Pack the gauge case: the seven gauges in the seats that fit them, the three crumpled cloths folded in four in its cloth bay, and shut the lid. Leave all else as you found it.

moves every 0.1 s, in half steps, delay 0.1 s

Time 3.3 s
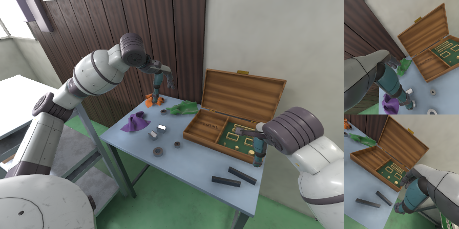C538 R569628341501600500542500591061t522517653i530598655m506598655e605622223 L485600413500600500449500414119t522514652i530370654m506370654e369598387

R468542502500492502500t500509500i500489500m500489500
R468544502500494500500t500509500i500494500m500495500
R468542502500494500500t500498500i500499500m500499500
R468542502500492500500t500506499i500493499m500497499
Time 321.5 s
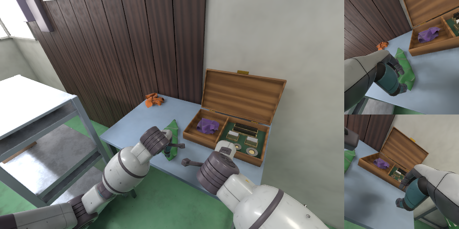C538 R542647346514597522550474582034t521531653i530585654m506585654e586614216 L484667383500600508495508400033t521468653i530416654m506416655e395678315

L463484539500530500500e437484529
L463484539502530500500
L463484538502530500500
L463486538500532498500
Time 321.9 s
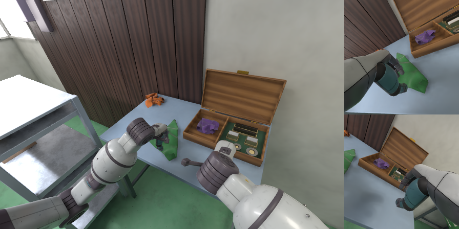C538 R542647346514597522550474582034t521531653i530585654m506585654e586614216 L476663391501600508471508405033t522468653i530416654m506416655e380674322

L463484538500532498500
L461486540502530498500
L459488542502530498500
L454492545500530498500
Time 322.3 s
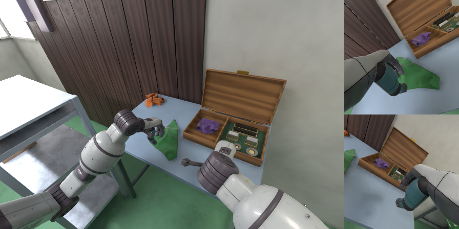C538 R542647346514597522550474582034t521531653i530585654m506585654e586614216 L468660399504600508451509414033t522468653i530416654m506416655e369670326

L450494545500530500500
L446498548500530500500
L444500550500530498500
L445500552500530498500
